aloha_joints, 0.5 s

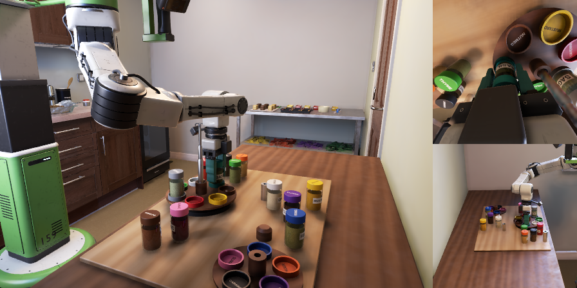R joints 46 71 -103 115 -113 87 -102, 670 99 74, 0 0 -100, -10 -100 0, 48. Torso joints 482. Base. Camera 1017 -684 386, -39 89 -24, 92 40 -1
[0.798, 1.232, -1.802, 2.005, -1.974, 1.512, -1.784, 0.51, 0.482, 0.000, 0.000, 0.000]

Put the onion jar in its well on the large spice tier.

[0.795, 1.250, -1.782, 2.020, -1.950, 1.526, -1.775, 0.60, 0.482, 0.000, 0.000, 0.000]
